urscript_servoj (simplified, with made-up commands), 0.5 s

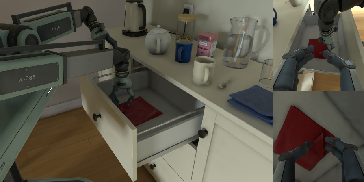R joints -55 79 212 1 -80 -109, 400 339 656, -2 0 -100, -96 28 2, 34, tips 0 -26 146, 12 25 146, -12 25 146. L joints 67 91 41 46 -109 -29, 352 459 863, 50 -56 -66, -82 -55 -16, 21, tips 0 20 145, 12 -19 147, -12 -19 147. Torso joints 511. Camera 436 -549 1225, 3 87 -50, 100 -4 0
right: servoj([-0.9595, 1.3790, 0.212, 0.0183, -1.3925, -1.9005])
right: rq_move(187)
right: set_thumb([0.000, -0.026, 0.146])
right: set_index([0.012, 0.025, 0.146])
right: set_middle([-0.012, 0.025, 0.146])
left: servoj([1.1684, 1.5810, 0.041, 0.7966, -1.9014, -0.5073])
left: rq_move(212)
left: set_thumb([0.000, 0.020, 0.145])
left: set_index([0.012, -0.019, 0.147])
left: set_middle([-0.012, -0.019, 0.147])
set_torso([0.511])

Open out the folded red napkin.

right: servoj([-0.9614, 1.3535, 0.218, 0.0193, -1.3620, -1.9249])
right: set_index([0.012, 0.025, 0.147])
left: servoj([1.1747, 1.5718, 0.043, 0.8064, -1.9128, -0.5346])
left: rq_move(211)
left: set_thumb([0.000, 0.021, 0.146])
